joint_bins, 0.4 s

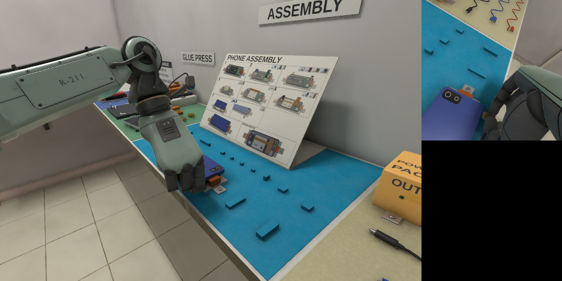R joints -30 -3 104 -26 -103 105, 443 110 23, 5 21 -98, 19 -96 -20, 0, tips 23 44 130, 25 67 131, 8 54 76, -13 52 67. Torso joints 782. Camera 374 -263 301, 29 86 -43, 94 -34 -4

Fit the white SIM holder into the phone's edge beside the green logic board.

123 132 122 120 122 133 0 128 128 128 128 128 128 128 128 128 128 128 128 128
